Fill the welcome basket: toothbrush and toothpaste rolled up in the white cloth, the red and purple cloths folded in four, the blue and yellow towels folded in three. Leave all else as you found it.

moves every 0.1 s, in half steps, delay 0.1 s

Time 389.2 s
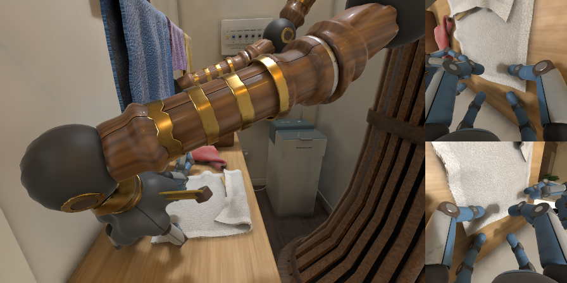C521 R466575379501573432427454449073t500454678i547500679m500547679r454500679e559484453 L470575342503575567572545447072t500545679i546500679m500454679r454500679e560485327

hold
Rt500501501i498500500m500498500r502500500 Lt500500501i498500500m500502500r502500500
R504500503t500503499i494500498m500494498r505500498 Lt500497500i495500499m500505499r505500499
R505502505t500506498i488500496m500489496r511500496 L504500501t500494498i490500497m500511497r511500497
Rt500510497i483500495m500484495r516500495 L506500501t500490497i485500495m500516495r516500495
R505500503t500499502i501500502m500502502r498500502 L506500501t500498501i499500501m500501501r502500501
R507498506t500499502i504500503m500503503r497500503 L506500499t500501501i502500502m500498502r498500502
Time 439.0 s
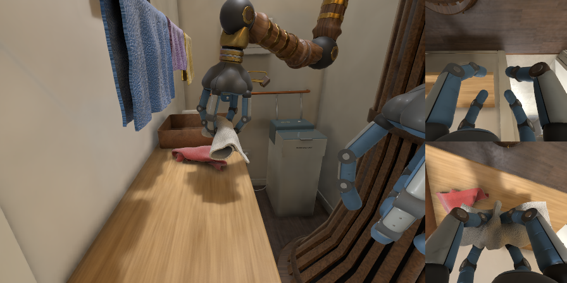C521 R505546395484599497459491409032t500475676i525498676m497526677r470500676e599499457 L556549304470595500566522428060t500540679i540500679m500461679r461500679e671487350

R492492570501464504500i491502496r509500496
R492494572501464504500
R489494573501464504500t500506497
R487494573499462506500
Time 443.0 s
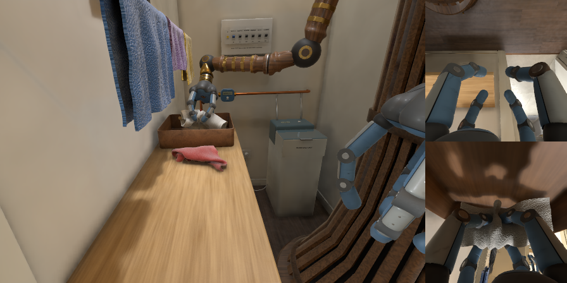C521 R485560470486578439576469443029t500477677i524499677m495526677r471500676e591498473 L556549305470595500567521428060t500540679i540500679m500461679r461500679e671487350

hold
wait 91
R500504500
R500510500
R498514502500498498500
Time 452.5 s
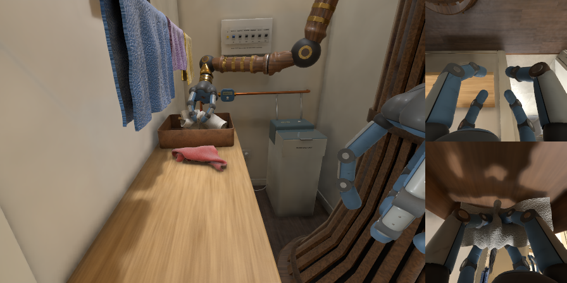C521 R485562470486578439576469443029t500477677i524499677m495526677r471500676e591498474 L556549305470595500567521428060t500540679i540500679m500461679r461500679e671487350

R498516502
R497518504500500498500
R499518504
R499516504500500498500
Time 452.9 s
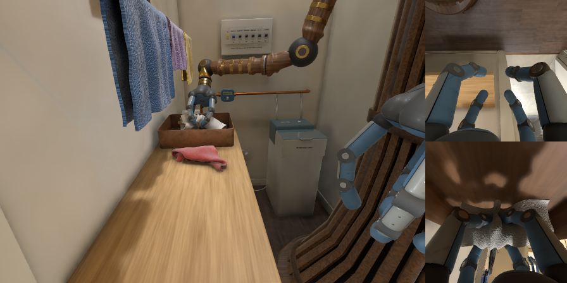C521 R484567470488578439576467444029t500477677i524499677m495526677r472500676e588497474 L556549305470595500566521428060t500540679i540500679m500461679r461500679e671487350

R499516504500500498500
R499514506500500498500
R500512508502500498500
R500510510506500499500
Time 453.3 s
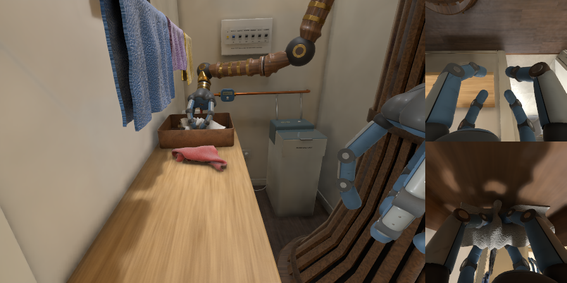C521 R484570472489578439575466444029t500477677i524499677m495526677r472500676e586496475 L556549305470595500567521428060t500540679i540500679m500461679r461500679e671487350

R500510510508502500500
R502508513508502500500
R502508513508500500500
R500506512508500500500
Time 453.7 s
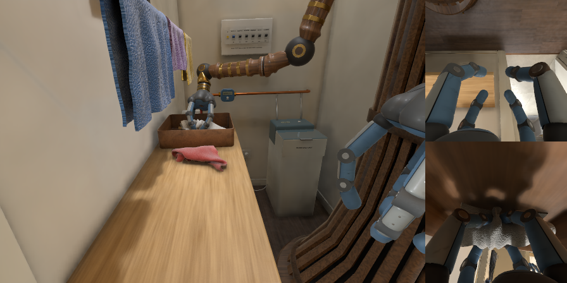C521 R483573475489582444575470441029t500477677i524498677m495525677r472500676e586496475 L556549305469595500566522428060t500540679i540500679m500461679r461500679e672487350

R499506514510502500500
R501506515511502498500
R501504515511502498500
R501502516513502498500
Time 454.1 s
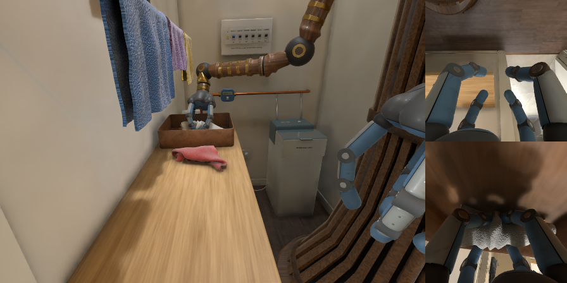C521 R483574478490586450574473438029t500476677i524498677m495525677r472500676e586496475 L556549305470595500567521428060t500540679i540500679m500461679r461500679e671487350

R501504516515500499500
R501504516515500499500t500507497
R501502516514502501500
R502500513512502500500
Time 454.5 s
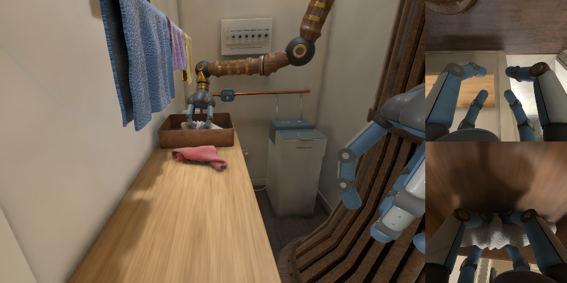C521 R483575482490591459573479435030t500476677i524498677m495525677r472500676e587497474 L556549305470595500567521428060t500540679i540500679m500461679r461500679e671487350

R500500508508500500500m505488495
R501500504i489502495r510500496
hold
hold
hold
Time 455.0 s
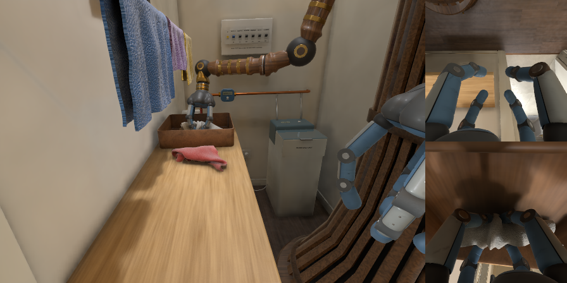C521 R483576483490592463573481434029t500476677i524498677m495525677r472501676e587497474 L556549305470595500567521428060t500540679i540500679m500461679r461500679e671487350

hold
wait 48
R501498504504500499500
R502500513510502500500
R503502517514502501500
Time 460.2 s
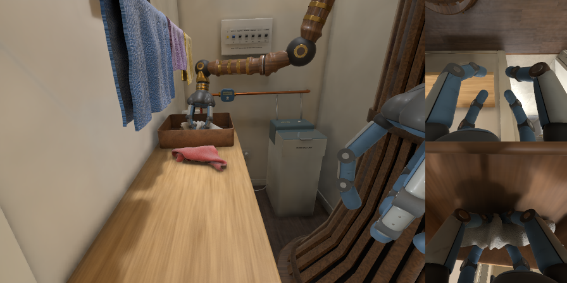C521 R483576484491593465572482433029t500476677i524498677m495525677r472501676e587497474 L556549305470595500567521428060t500540679i540500679m500461679r461500679e671487350

R502502519516502501500
R502502521518502500500
R503502523518500500500
R502502521518500500500
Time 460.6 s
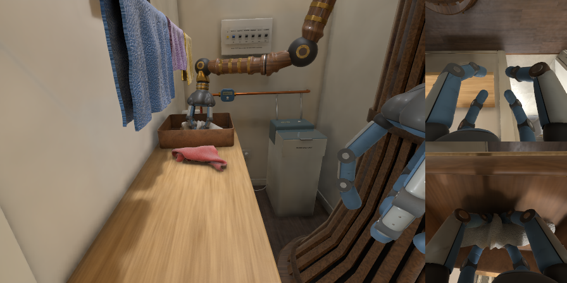C521 R483577489490597477571490431029t500476677i523498677m495525677r472501676e588497473 L556549305470595500567522428060t500540679i540500679m500461679r461500679e671487350

R502502521518502500500
R502502521518502502500
R502504521518502502500r510499496
R502504519520502500500
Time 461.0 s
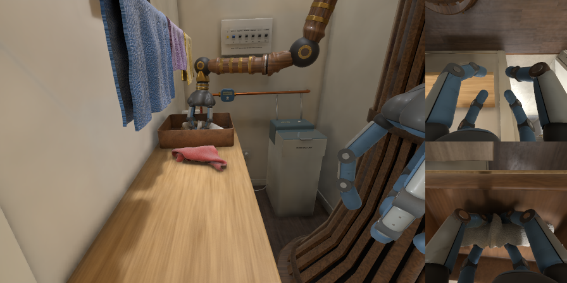C521 R483578495490599491570501429030t500476677i523499677m494526678r472501677e590498472 L556549304470595500567522428060t500540679i540500679m500461679r461500679e671487350

R502504519520502500500t500508496
R502506521518502500500
R502506521516500501500
R503506517514500501500
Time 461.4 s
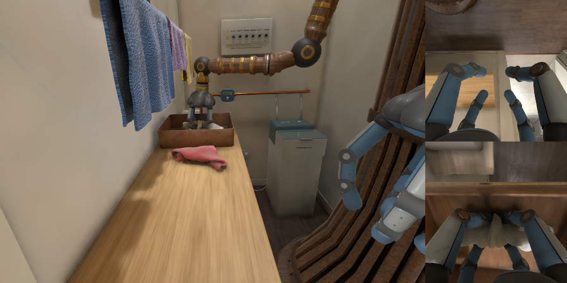C521 R483578498490599503569509429030t500476677i522499677m493526677r472501677e591498472 L557549304469595500567522429060t500540679i540500679m500461679r461500679e671487350

R504506513510502500500
hold
R503508507504500501500
hold
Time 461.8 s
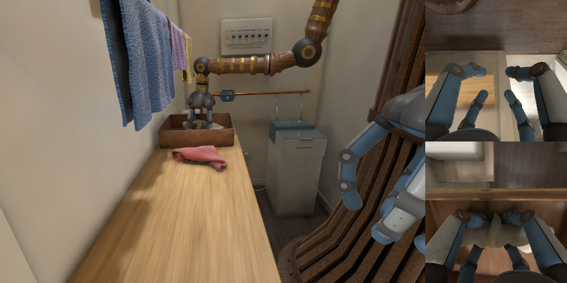C521 R483578500490599508569513429030t500476677i522499677m493525677r471501677e591498471 L556549304470595500567522429060t500540679i540500679m500461679r461500679e671487350

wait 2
R503506505
hold
R503504505
R504504503
R504504501t500505498i494501497m507491497r508499497
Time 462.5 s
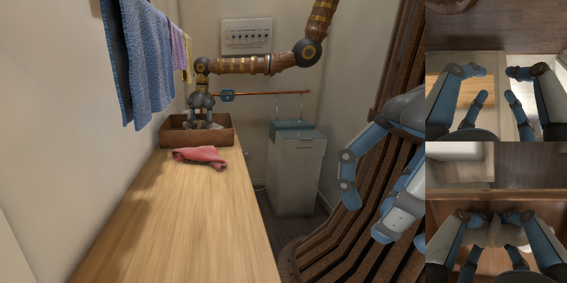C521 R483578500490599509569513429030t500476677i522499677m493525677r471500677e591498471 L556549304470595500566522428060t500540679i540500679m500461679r461500679e671487350

R504502501t500498500i503501500m507500500r502500500
R504502501t500490501i512501502m507509502r494500502
R504502499t500494501i508502502m507505502r498500502
R504502499t500490501i512502502m507510502r493500502
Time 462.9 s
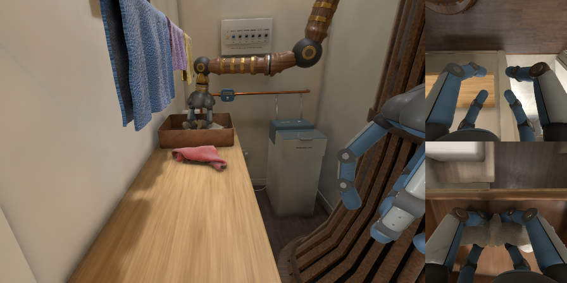C521 R483577500490599509569514429043t500468679i532499679m497530678r468500679e591498471 L556549305470595500566522428060t500540679i540500679m500461679r461500679e671487350

Rt500492500i510502500m506511501r493500500
Rt500492500i509501500m506511501r493500500
Rt500498500i502500500m505509501r497500500
Rt500501500m502503501r502500500
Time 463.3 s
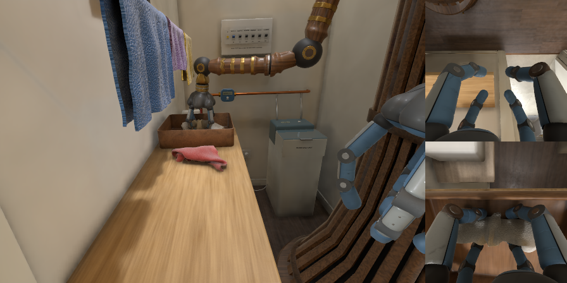C521 R483578500490599509569514429059t500460679i540501679m501538678r461500679e591498471 L556549305470595500566522428060t500540679i540500679m500461679r461500679e671487350

Rt500506499i493500498m500495499r508500498
Rt500509497i488500496m499488497r513500495
Rt500509497i487500495m499487496r513500495
Rt500504498i494500497m500493497r506500497
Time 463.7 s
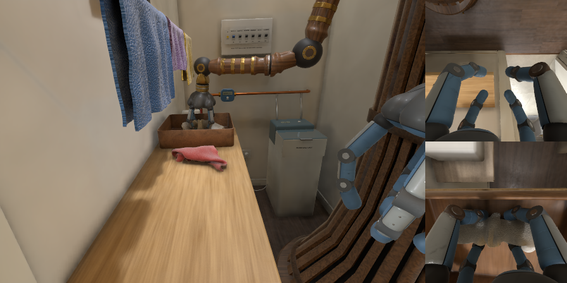C521 R483578499490599509569514429045t500467677i531500676m500532677r470500676e592498471 L556549305470595500566522428060t500540679i540500679m500461679r461500679e671487350

R500498500t500497501i504500501m500503501r496500501
Rt500493502i509500503m500508502r490499503
Rt500493502i509500504m501508503r490499503
Rt500495501i507500502m501507502r493499502
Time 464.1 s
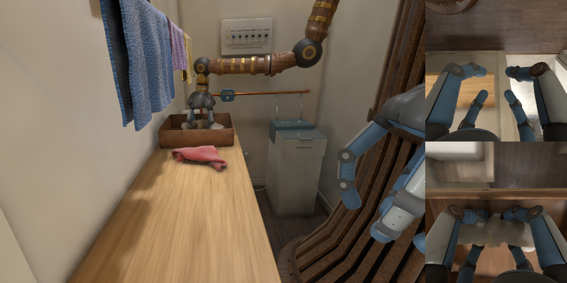C521 R483578499490599509569514429057t500461679i539500679m500538679r462500679e591498471 L556549305470595500566521428060t500540679i540500679m500461679r461500679e671487350

Rt500497500m501507501r496500500
Rt500498500m500507501r497500500
Ri501500500m500503500
Rt500499500m500501500
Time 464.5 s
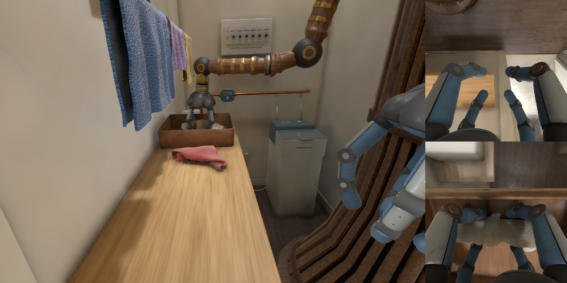C521 R483578499490599509569514429064t500459679i541500679m500543679r459500679e591498471 L556549305470595500566522428060t500540679i540500679m500461679r461500679e671487350

Rt500497500i503500500m500502500r497500500
R502498498m500503500
hold
Rm500501500
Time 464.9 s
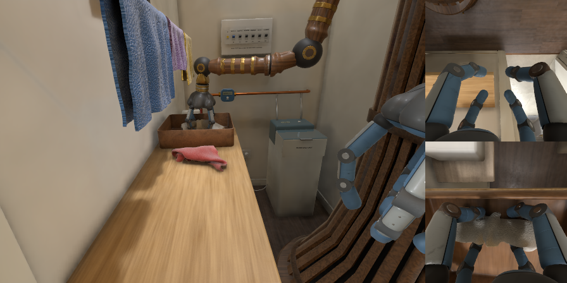C521 R483578499490599509569514429069t500456679i544500679m500545679r456500679e592498471 L556549305470595500567521428060t500540679i540500679m500461679r461500679e671487350

Rt500497500i503500500m500502500r497500500
R502498500
Rt500498500
hold
Rt500498500i503500500m500503500r497500500
hold
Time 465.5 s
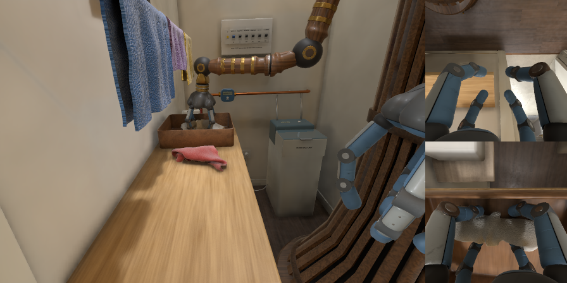C521 R483578499490599509569514429075t500452679i548500679m500547679r452500679e592498471 L556549305470595500567521428060t500540679i540500679m500461679r461500679e671487350

Rt500498500
Rm500502500
Rt500497500i502500500m500504500r498500500
Rm500504500r498500500
Rm500504500r498500500
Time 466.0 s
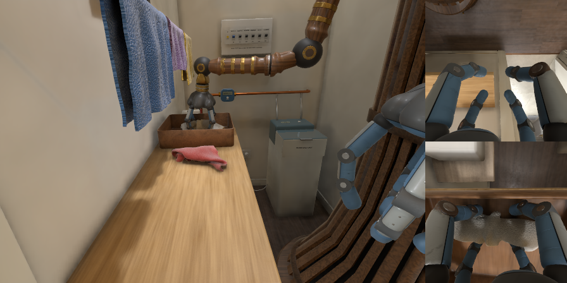C521 R483577499490599509569514429081t500449679i550500679m500550679r450500679e592498471 L556549305470595500567521428060t500540679i540500679m500461679r461500679e671487350

Rm500504500
R502498498t500498500i503500500m500505501r497500500
Rm500505501
Rt500498500
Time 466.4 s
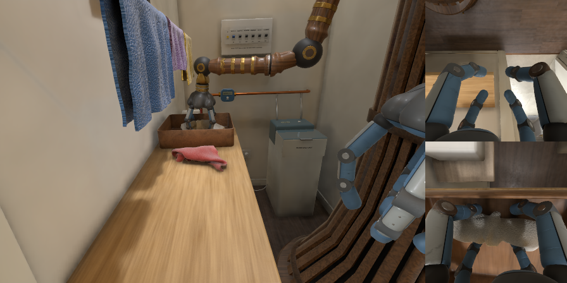C521 R483577499490599509569514429086t500447679i553500679m500553679r447500679e592498471 L556549305470595500567521428060t500540679i540500679m500461679r461500679e671487350

Rm500504500
R502498500t500499500m500504500r499500500
R502494498m500504500
R502492498t500499500i501500500r499500500
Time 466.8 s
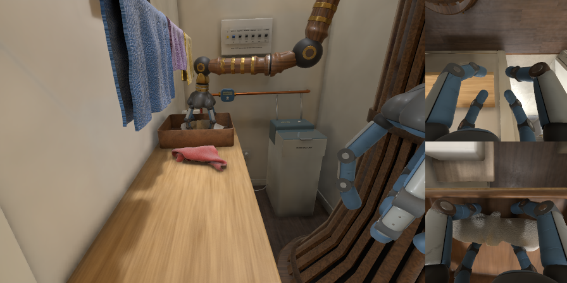C521 R483577499490599509569514429091t500446679i554500679m500557679r446500679e592498471 L556549305470595500567521428060t500540679i540500679m500461679r461500679e671487350

R502486498498500502500m500499500r499500500
R504480499t500499500i502500500r499500500
R504478499497500504500r499500500
R505476497t500499500r499500500
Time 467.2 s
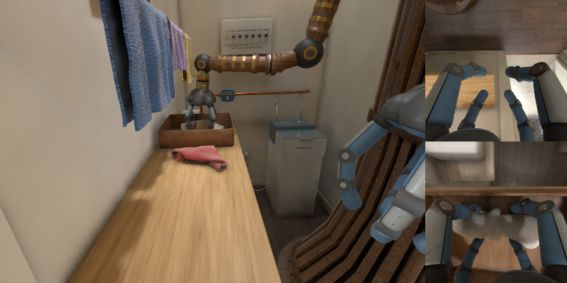C521 R483573499488599508569514429091t500445679i555500679m500556679r445500679e593498471 L556549305470595500566522428060t500540679i540500679m500461679r461500679e671487350

R505474497499500504500r499500500
R505474497
R509472494502500502500
R510466490501500504500
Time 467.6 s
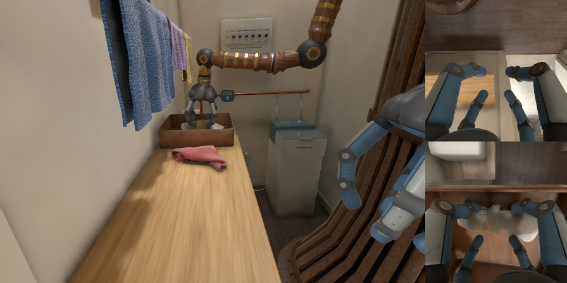C521 R485567497486599508568516429092t500444679i556500679m500556679r445500679e596499470 L556549305470595500567521428060t500540679i540500679m500461679r461500679e671487350

R515462485503500505500
R518460481505500505500
R518460479505500505500
R518462479505502505500
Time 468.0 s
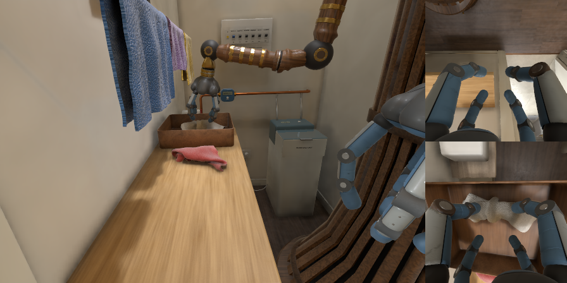C521 R488558493481598512567521429092t500444679i556500679m500556679r445500679e602500469 L556549305470595500567522428060t500540679i540500679m500461679r461500679e671487350

R514468482505502503500
R511476488504500503500
R507488493
hold
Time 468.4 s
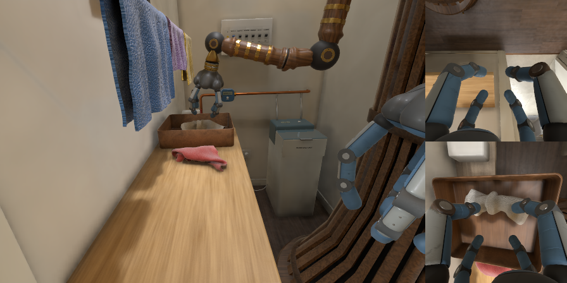C521 R490554491480597514567524429092t500444679i556500679m500556679r445500679e606501468 L556549304470595500566522428060t500540679i540500679m500461679r461500679e671487350

hold
hold
R504496493498506500500t500499500i501500500m500501500r499500500
R508494481498512502500r498500500
R510492471495518503500
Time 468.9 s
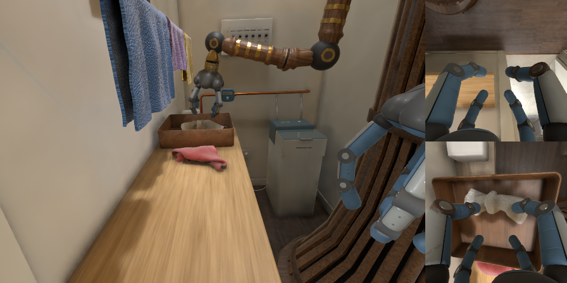C521 R490553490480597514564523427093t500444679i556500679m500556679r444500679e607501467 L556549305470595500567521428060t500540679i540500679m500461679r461500679e671487350

R511490466493522503500t500499500i502500500m500502500
R512490462492524500500m500501500
R514492460492526500500t500498500m500502500r499500500
R515492456491528502500t500499500m500501500
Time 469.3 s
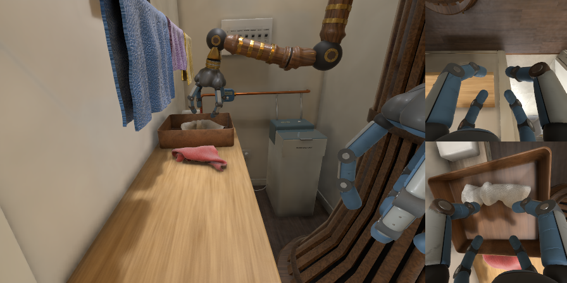C521 R492552482481597512550520416095t500443679i558500679m500557679r443500679e608501467 L556549305470595500567522428060t500540679i540500679m500461679r461500679e671487350

R514490452489530502500t500499500i501500500m500501500r498500500
R514490452489532502500m500501500
R514492452491532502500t500499500i502500500
R514494452492532500500t500499500m500501500
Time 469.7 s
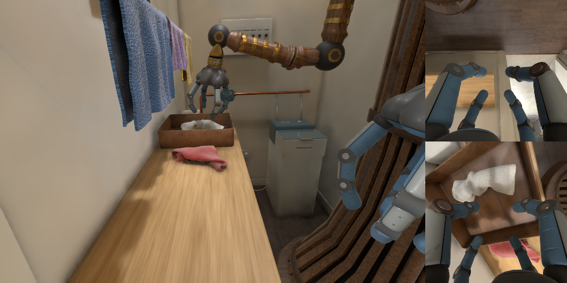C521 R495550471482598510528515405097t500442679i558500679m500558679r441500679e610501466 L556549305470595500567522428060t500540679i540500679m500461679r461500679e671487350

R511494453490530500500t500498500m500502500r499500500
R509496457490530500500
R511500457492530500500t500498500i502500500m500502500r498500500
R511502455492530500500
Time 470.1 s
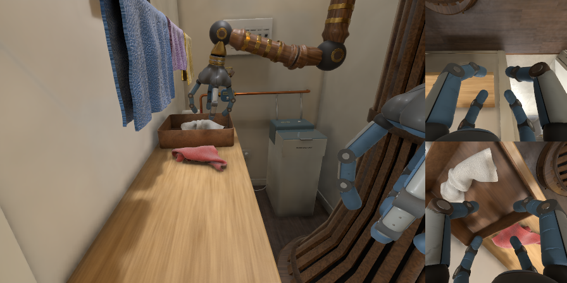C521 R497549461483598508504509400101t500440679i560500679m500560679r441500679e610501465 L556549304470595500567522428060t500540679i540500679m500461679r461500679e671487350

R510502453491530502500t500498500i502500500m500502500r497500500
R510502451489532502500r498500500
R510504449490534500500t500498500i502500500m500502500r498500500
R508506451490536500500m500502500
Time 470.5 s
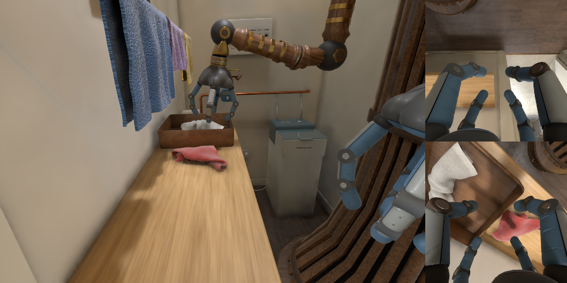C521 R499550449484599505479502402104t500438679i561500679m500562679r438500679e610501464 L556549304470595500567522428060t500540679i540500679m500461679r461500679e671487350

R508506451492536500500t500498500i503500500m500502500r498500500
R508506453492534500500m500502500
R507508455490532500500t500498500i502500500m500502500r497500500
R509508457492530498500r498500500
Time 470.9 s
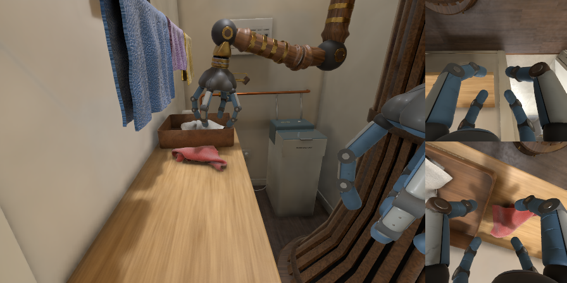C521 R500552438485599503453496412108t500436679i564500679m500564679r437500679e609501463 L556549304470595500567522428060t500540679i540500679m500461679r461500679e671487350

R508506461492528498500t500498500i502500500m500502500r498500500
R505504464492526500500
R506506469494522501500t500498500i503500500m500503500r498500500
R505506475496518499500r498500500
